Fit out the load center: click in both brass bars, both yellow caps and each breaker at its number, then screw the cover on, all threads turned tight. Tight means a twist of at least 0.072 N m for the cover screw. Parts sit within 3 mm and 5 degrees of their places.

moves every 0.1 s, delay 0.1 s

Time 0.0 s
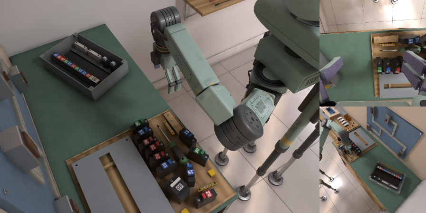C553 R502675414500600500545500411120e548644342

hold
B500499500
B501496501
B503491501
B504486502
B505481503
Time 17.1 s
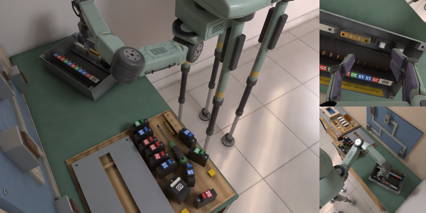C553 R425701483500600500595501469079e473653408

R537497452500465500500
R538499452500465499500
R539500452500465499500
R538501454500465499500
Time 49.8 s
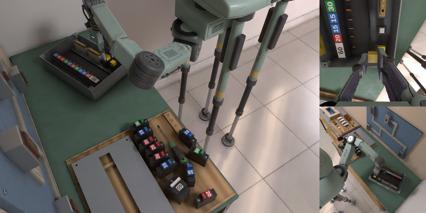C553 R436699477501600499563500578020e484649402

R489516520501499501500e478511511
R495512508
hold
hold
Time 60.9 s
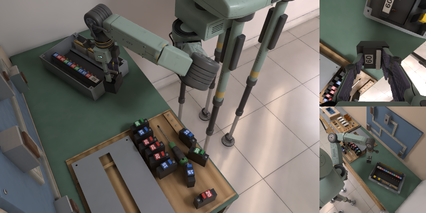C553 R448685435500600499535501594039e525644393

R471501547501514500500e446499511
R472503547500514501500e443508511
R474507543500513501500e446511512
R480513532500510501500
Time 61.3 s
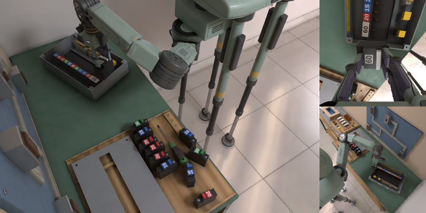C553 R436686454501600500553500585039e501646396

R488515519501506500500
R496510507
R499504501
hold
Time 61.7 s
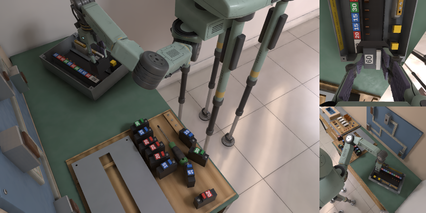C553 R430691464501600500562500579039e490649399

hold
R500508500
R501518500
R501529499
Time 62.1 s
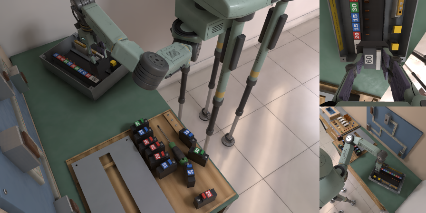C553 R430692464500600500561500579039e490649398

R500533499
R500529500
R500520500
R501514500
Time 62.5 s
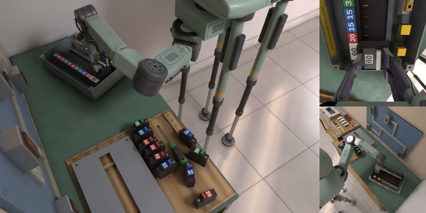C553 R430705464501600500561500579039e489654396

R500513500500500501500
R500512500
R500515500
hold
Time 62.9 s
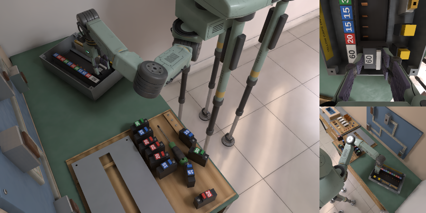C553 R431708464499600500561500579039e489656396

hold
R500509499
R500505499
R500501499
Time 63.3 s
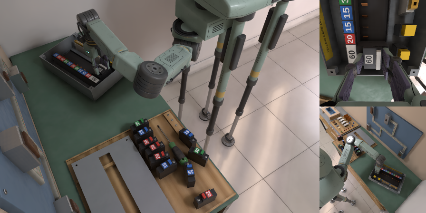C553 R430709464499600500561500579039e489656396

R500498499
R500497500
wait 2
R500497499500500499510
R500497499500500499508
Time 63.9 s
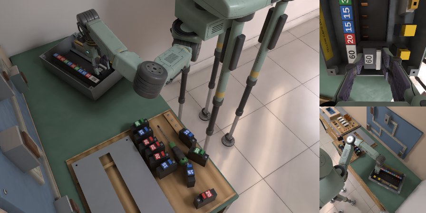C553 R430709464499600500561500579039e490656396

hold
hold
R501496500
R501486499
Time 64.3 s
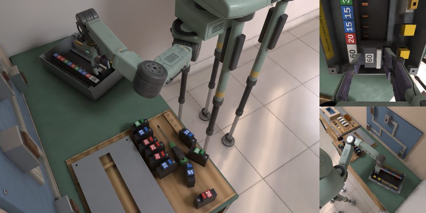C553 R430708463500600500561500579047e490655396

R506477489500502500506
R515474475500504500500
R524479461500506500500
R529487454500507500500
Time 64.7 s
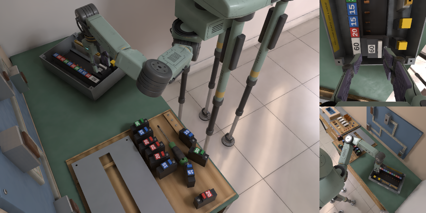C553 R435699457500600500564500577053e499654392

R531494451500507500500
R532498450500507500500e557508488
R532500449499508499500e559503493
R532500448499508499500e561498499
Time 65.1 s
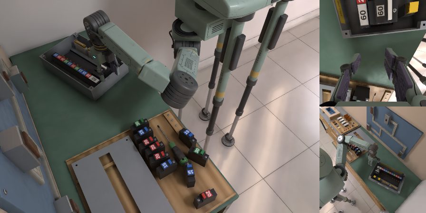C553 R447696437499600500572500570053e522658386

R532500449500508499500e560496504
R532500449500508499500e557497507
R532500449500508500500e552498511
R531501449499507500500e547500512
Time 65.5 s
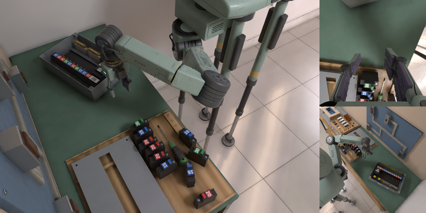C553 R459696418500600500578500562053e541658388

R532501449499507499500e543498514
R531500449499508499500e537498514
R531500449500508500500e532502513
R531500450500508500500e527498514
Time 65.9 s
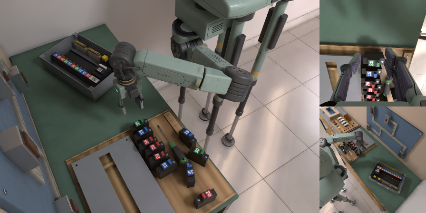C553 R472696397500600500585500553053e559658393

R531500450499508500500e524499513
R532500449499508499500e519502510
R532502449499508499500e515498510
R530506451499507500500e512498508
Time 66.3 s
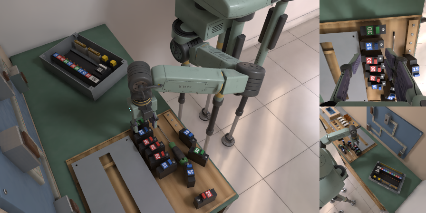C553 R485696376500600501590500543053e569659398

R524510459499506500500
R516516473499504500500
R508515486499503499500
R502508496
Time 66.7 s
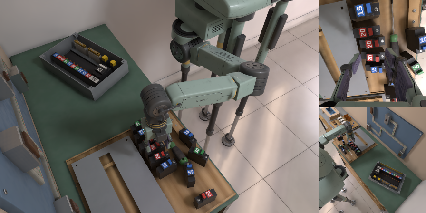C553 R495700360500600501593500536053e573661400

hold
hold
R499500500
hold
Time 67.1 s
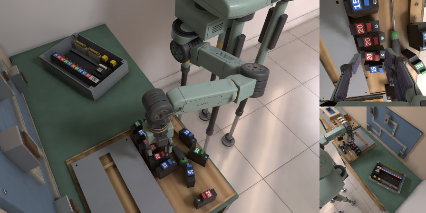C553 R496702359500600500594500534053e574662400

R500501500
R500509500
R499517500500500501500
R499520500
R500516500
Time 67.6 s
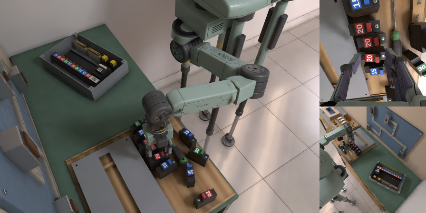C553 R496706359500600500594500534053e574663399

R500508500
R500503500
hold
R500500500500500500476
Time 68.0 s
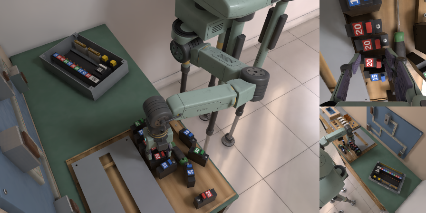C553 R496710359500600500594500534053e575666399

hold
hold
hold
hold
